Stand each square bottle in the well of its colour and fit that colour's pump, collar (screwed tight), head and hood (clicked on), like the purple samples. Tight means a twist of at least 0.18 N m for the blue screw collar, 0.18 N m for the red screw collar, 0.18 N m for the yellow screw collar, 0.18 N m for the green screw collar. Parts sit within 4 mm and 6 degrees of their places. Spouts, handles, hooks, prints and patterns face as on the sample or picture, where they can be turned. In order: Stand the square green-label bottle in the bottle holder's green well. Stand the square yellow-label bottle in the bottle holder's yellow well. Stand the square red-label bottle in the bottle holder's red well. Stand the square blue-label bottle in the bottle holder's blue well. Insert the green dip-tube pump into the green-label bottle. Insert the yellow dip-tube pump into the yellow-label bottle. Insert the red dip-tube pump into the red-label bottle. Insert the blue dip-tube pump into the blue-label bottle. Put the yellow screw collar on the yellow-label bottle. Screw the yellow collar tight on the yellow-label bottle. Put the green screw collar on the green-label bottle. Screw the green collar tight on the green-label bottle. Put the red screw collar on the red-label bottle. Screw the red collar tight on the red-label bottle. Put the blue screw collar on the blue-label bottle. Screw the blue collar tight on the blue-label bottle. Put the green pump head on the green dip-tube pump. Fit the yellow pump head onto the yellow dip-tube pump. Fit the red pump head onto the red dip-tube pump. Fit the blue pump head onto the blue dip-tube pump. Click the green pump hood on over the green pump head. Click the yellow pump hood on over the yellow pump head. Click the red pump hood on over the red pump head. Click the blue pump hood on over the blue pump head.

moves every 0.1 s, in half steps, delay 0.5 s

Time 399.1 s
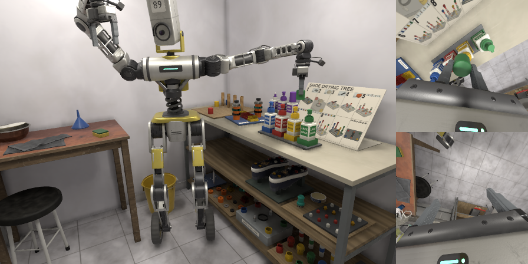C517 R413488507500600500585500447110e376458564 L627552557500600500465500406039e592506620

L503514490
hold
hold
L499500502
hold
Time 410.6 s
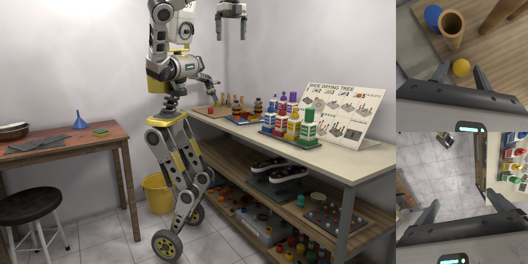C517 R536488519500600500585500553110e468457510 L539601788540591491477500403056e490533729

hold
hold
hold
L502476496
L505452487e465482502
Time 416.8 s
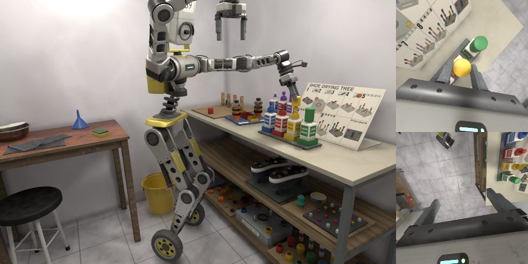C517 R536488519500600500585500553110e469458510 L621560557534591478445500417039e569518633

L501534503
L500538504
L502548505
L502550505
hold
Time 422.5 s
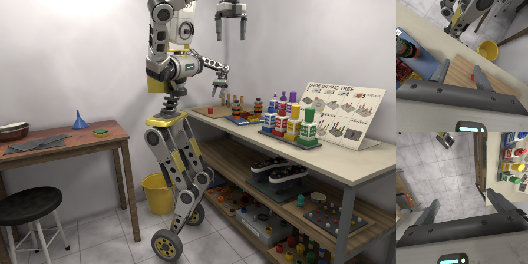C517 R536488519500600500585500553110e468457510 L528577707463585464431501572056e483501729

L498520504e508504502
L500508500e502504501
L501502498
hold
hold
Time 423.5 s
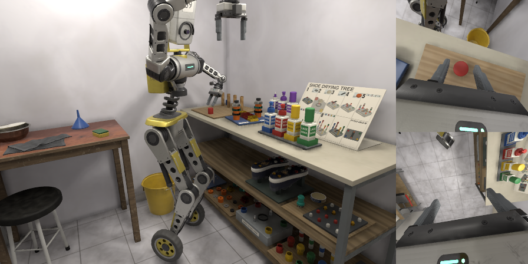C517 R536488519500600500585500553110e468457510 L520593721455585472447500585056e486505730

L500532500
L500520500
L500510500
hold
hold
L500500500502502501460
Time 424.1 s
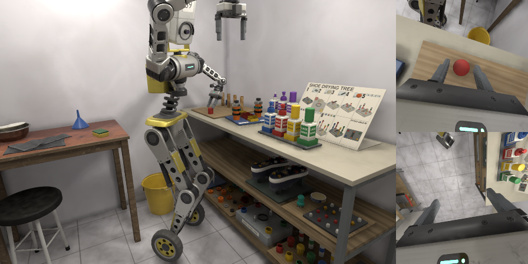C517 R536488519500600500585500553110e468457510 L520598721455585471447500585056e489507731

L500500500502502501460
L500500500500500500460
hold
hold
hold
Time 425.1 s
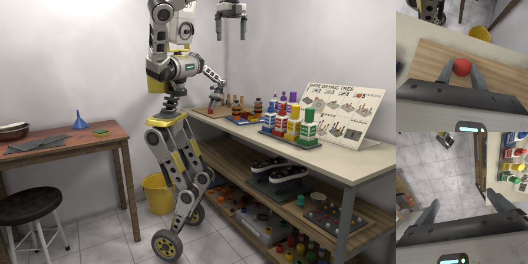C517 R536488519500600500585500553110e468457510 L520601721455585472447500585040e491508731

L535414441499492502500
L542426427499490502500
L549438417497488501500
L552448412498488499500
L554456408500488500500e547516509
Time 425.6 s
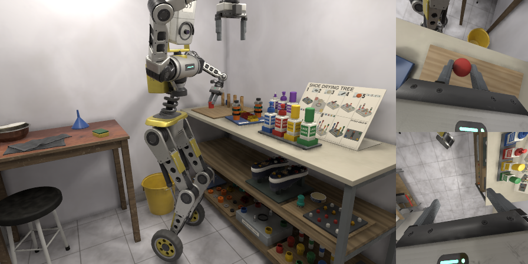C517 R536488519500600500585500553110e468457510 L523585717456585472446500584040e484502729

L555462407499488502500e561524509
L557468406497486501500
L558474404498486499500
L558478404498486499500
L558482404500486500500
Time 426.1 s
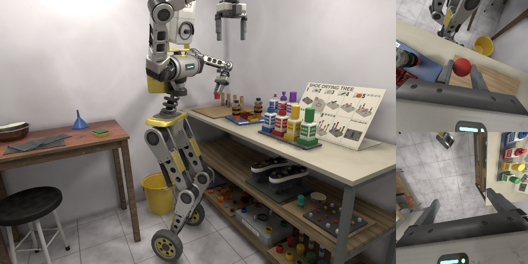C517 R536488519500600500585500553110e468457510 L535567697459585468438500579040e491502730

L558484404500486500500
L559488402498486499500
L559490402498486499500
L559492402500486500500
L558492404501486498500
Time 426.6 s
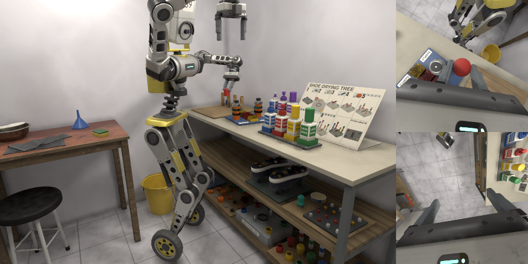C517 R536488519500600500585500553110e468457510 L550560672462585463429500571040e513508730

L560492405499486497500
L561492403498486499500
L559494402500486500500
L559494402501486498500
L558494404501486498500e562506424
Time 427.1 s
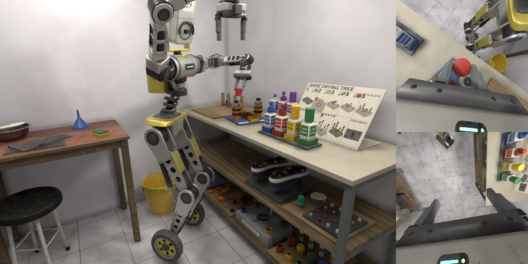C517 R536488519500600500585500553110e468457510 L565557648466585459422499563040e533515723

L558494404498486499500e558498417
L560496405498486499500
L560498405501486498500
L560496405501486498500
L560498405499486497500
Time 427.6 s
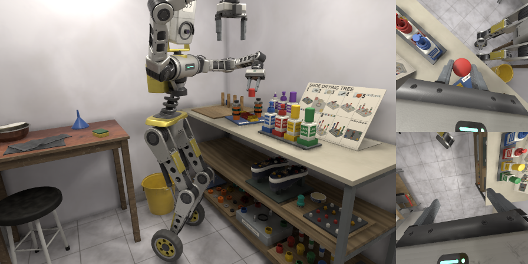C517 R536488519500600500585500553110e468457510 L582555620472585455414499551040e558522700

L559500407498486499500
L557502410500486500500
L545508429501490498500
L534512452499492497500
L520512479
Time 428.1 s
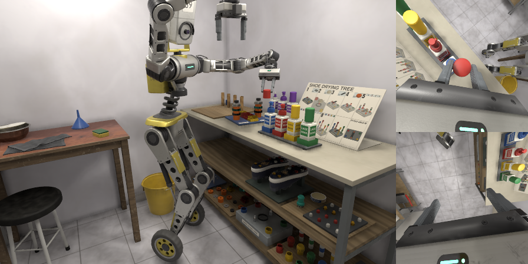C517 R536488519500600500585500553110e468457510 L598553594478585452409499540040e570521676

L507512495
L502508501
L501504503
hold
hold
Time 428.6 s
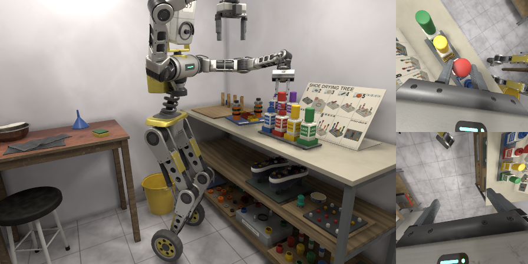C517 R536488519500600500585500553110e468457510 L609555576483585450405500532040e573520658

L500500500
hold
L500502500
L500514500
L500528500
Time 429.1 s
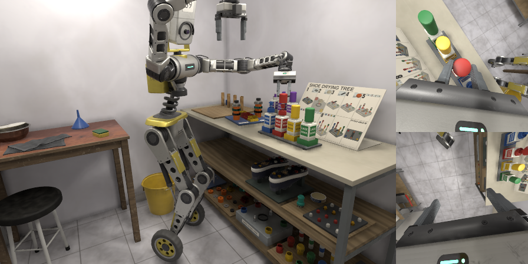C517 R536488519500600500585500553110e468457510 L610556575483585449405500531040e573521657

L500542500
L500546500
L500538500
L500528500
L500526500
L499532502
L499538502
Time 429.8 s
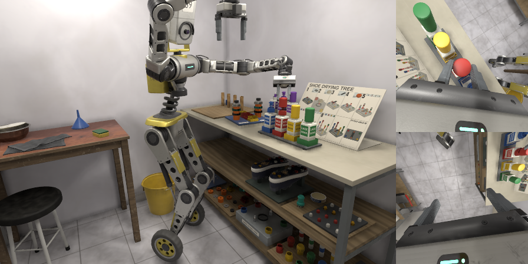C517 R536488519500600500585500553110e468457510 L610564575483585449405500531040e572525657

L498548504
L500548504506500501500
hold
hold
L499526502
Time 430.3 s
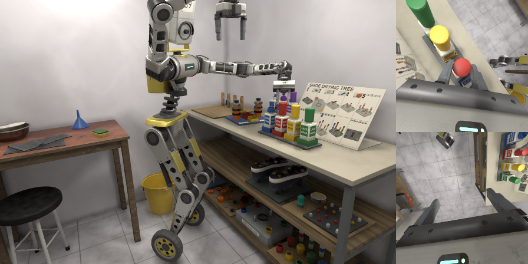C517 R535487520500600500585500553110e468457510 L610568575484584448405501531040e572527658

L499508502
L499504502
L499502502504500500516
L499500502
hold
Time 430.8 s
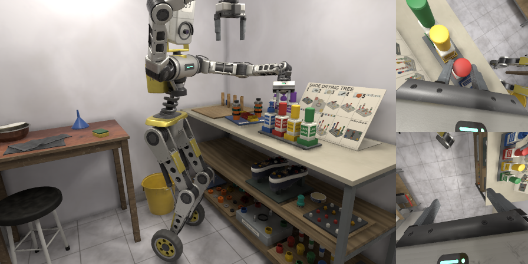C517 R535488519500600500585500553110e468457510 L610569575484583447405501531040e572528658

hold
hold
hold
L500478500
L499458502
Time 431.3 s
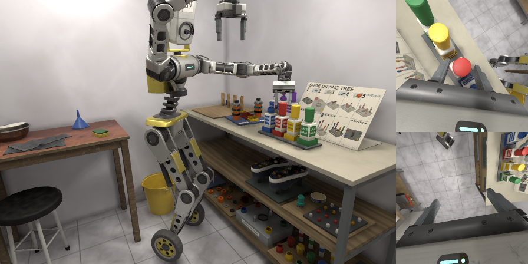C517 R536488519500600500585500553110e468457510 L610569575484585450405500531056e572527658

L498452517500488500500
L496460534499476502494
L494472555497468501500
L492480568497464501500
L490488576498460499500
L489492578500460500500
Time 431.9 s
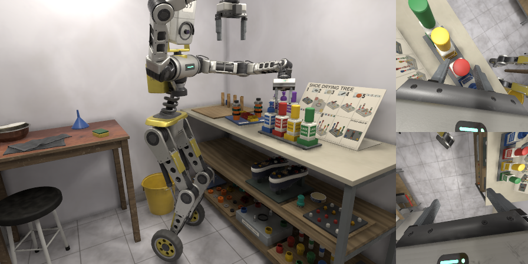C517 R536488519500600500585500553110e468457510 L610563576484585450405500530056e572524660

L488498577499462502500
L490498576497462501500e462488584
L489500578497460501500
L489500578500460500500
L489502578500462500500
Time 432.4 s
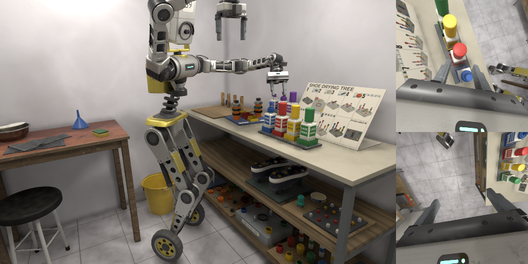C517 R536488519500600500585500553110e468457510 L608557592502584446400501498050e567522684

L490502580500462500500
L490504580497460501500
L490504580498460499500
L488504579500462500500
L488504579500462500500
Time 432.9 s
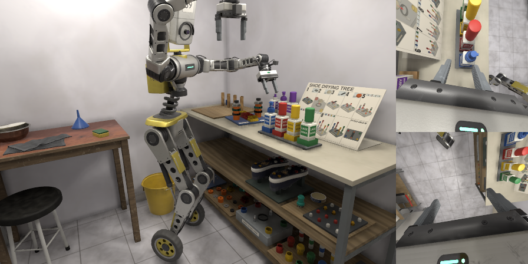C517 R536488519500600500585500553110e468458510 L605557613521583449407500463050e556520704

L489506582500462500500
L489506582500460500500
L488506581498460499500
L488506581498462499500
L488508581500462500500
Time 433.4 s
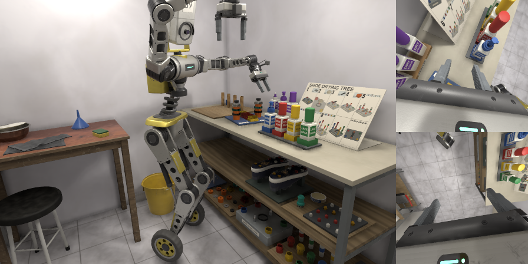C517 R536488519500600500585500553110e468458510 L602557634538583459426500432050e540517719

L488508581500460500500
L487508583501460498500
L487506583501462498500e446488513
L487506583500462500500e450494510
L487508583500460500500
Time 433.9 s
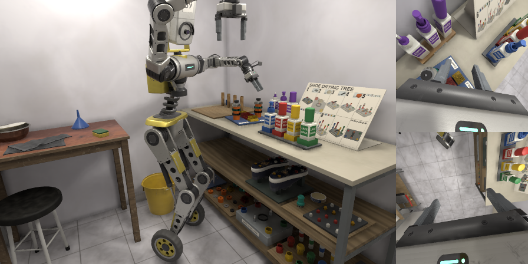C517 R536488519500600500585500553110e469458510 L598559656551582474455500411050e523513727

L485508582501460498500
L485508582501462498500
L484508584501462498500
L484508584501460498500
L484508584501460498500
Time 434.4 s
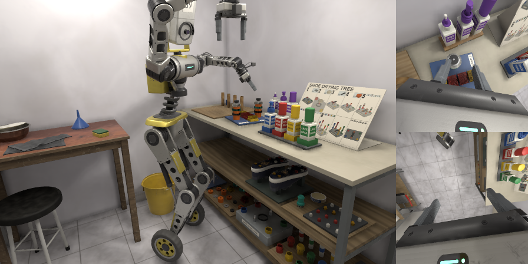C517 R536488519500600500585500553110e468457510 L595561678558581494490499401050e509510731

L482508583500460500500e473500500
L482510583500460500500e478502500
L483508581501462498500e483498498
L482508583503462499500e485498499
L480508582503460499500
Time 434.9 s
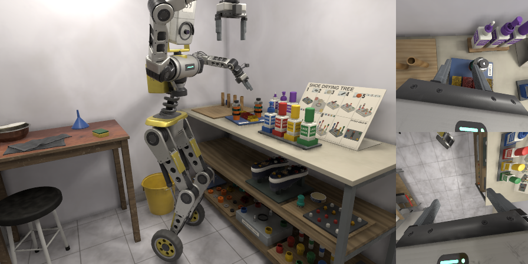C517 R536488519500600500585500553110e468457510 L590563700558580515526500403050e498507731

L481508580501460498500
L480508582500460500500
L480508582502462501500
L480510579503462499500
L480510579503460499500
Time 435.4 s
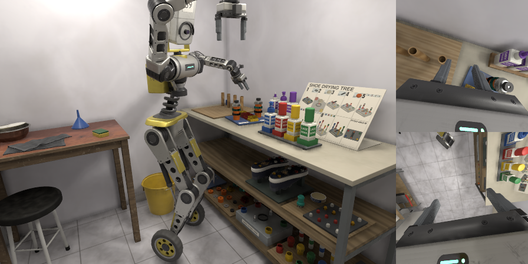C517 R536488519500600500585500553110e468458510 L586565723549580535558500419050e493507731

L480508579501460498500
L480508579501462498500e508510502
L480508579502462501500
L480510579502460501500
L478510578502460501500
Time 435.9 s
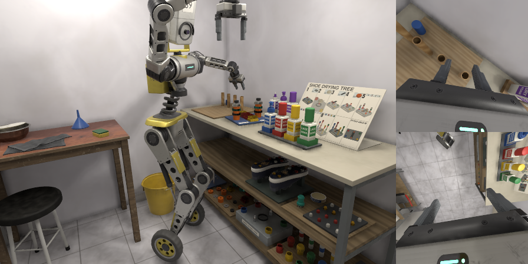C517 R536488519500600500585500553110e468458510 L580568744534579551584500445050e494506731

L479510577503460499500
L479510577503462499500
L479510577503462499500
L477510576502462501500
L478512574502460501500
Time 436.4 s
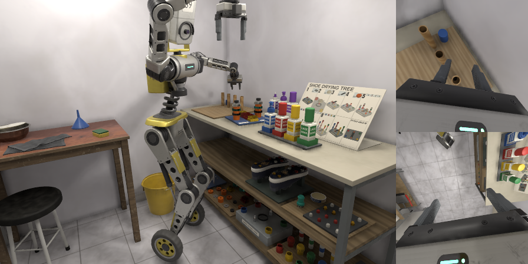C517 R536488519500600500585500553110e468457510 L574570766513578561598500479050e498508731

L480514575502460501500
L481516571502464501500
L481516562502468501500
L486518545503480499500
L493520526
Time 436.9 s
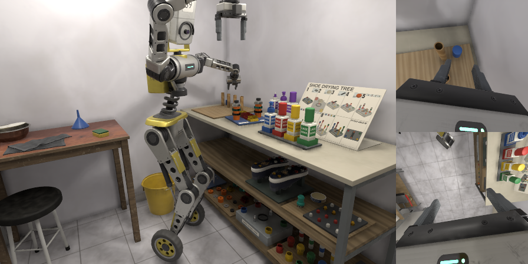C517 R536488519500600500585500553110e468457510 L568573786490577563599500515050e509511731

L498512513
L501504503
hold
hold
L499502502
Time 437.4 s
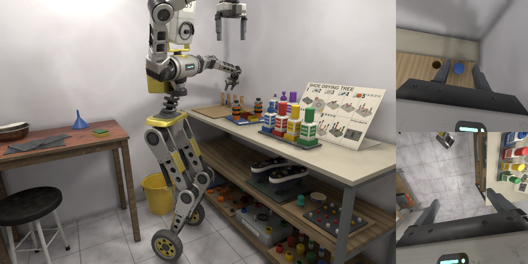C517 R536488519500600500585500553110e468457510 L564577801474577559592500540050e522515728

R500510500e500510500 L500510500e497514501
R500526500e500528500 L500526500e497530501
R500542500e500542500 L500540500e500542500
R500548500e498546499 L500548500e503546499
R500546500e498544499 L500546500e500544500
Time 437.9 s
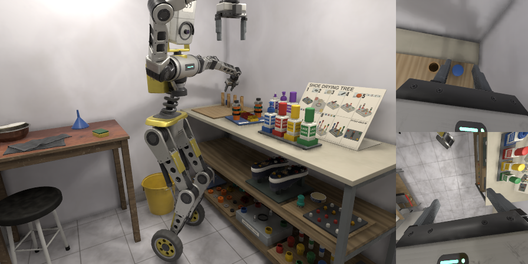C517 R536488519500600500585500553110e468457510 L564579802474576559592500540050e524515727

R500536500e501540503 L500538500e497542501
R500522500e501526503 L500522500e497528501
hold
hold
hold
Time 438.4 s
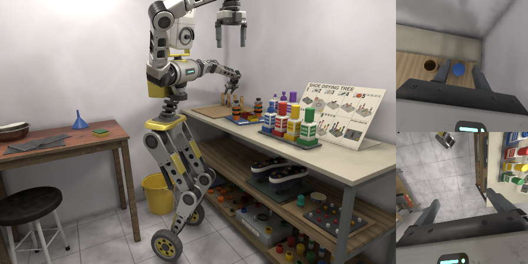C517 R536497519500600500585500553110e468467510 L564588802474576559592500540050e524525727

hold
L498506499
L496514498
L496530498
L498540499
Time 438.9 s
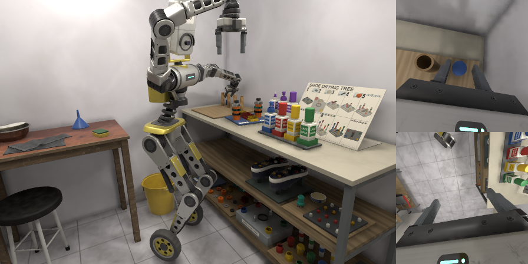C517 R536501519500600500585500553110e468470510 L564592802474576559592500540050e524529727

L500534500
L500520500
L503512499498500499500
L504508500501500498460
L504506500503500499460
